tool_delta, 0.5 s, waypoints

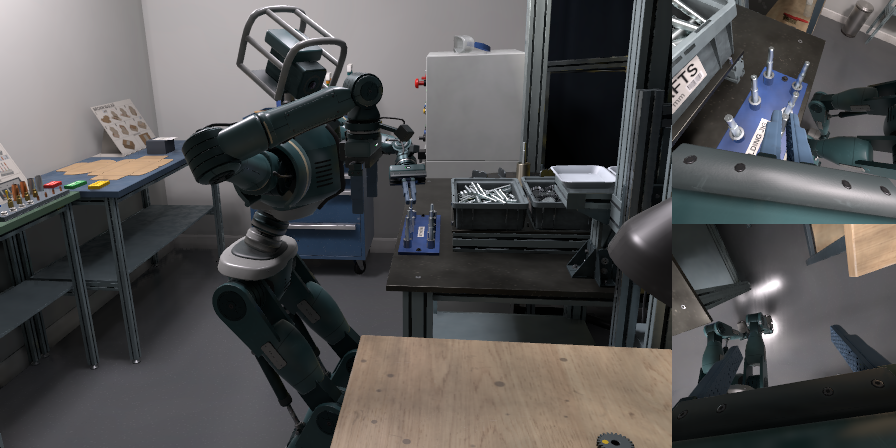R 45 312 1135, 0 100 0, -27 0 -96, 110. L 207 493 1765, 1 61 -79, -100 0 -2, 8. Base. Camera 1410, -1 30 95, 100 4 0

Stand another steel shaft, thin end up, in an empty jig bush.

R500500500 L495500495500519500492 B500500500
